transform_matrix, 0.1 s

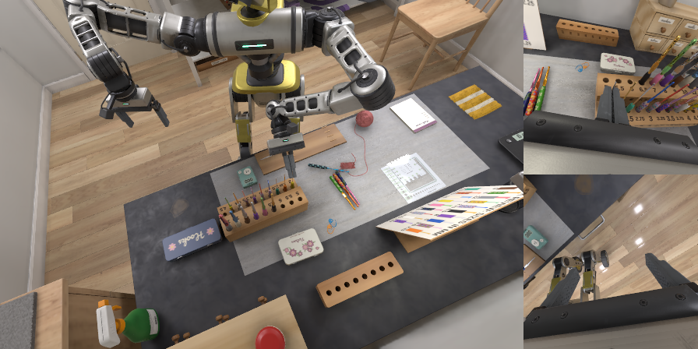R 323 -336 254, 0 0 -100, 0 -100 0, 110. L 435 116 123, 84 22 -50, 26 -97 0, 1. Base. Camera 822 113 835, -47 -12 -87, -6 99 -10
right matrix: 1.000 0.000 0.000 0.323 0.000 -1.000 0.000 -0.336 0.000 0.000 -1.000 0.254; gripper: 0.110
left matrix: 0.485 0.258 0.835 0.435 0.131 -0.966 0.222 0.116 0.864 0.002 -0.503 0.123; gripper: 0.001
base: 0.000 0.000 0.000

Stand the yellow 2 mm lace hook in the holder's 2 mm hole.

left matrix: 0.486 0.254 0.836 0.435 0.130 -0.967 0.218 0.116 0.864 0.002 -0.503 0.123; gripper: 0.000
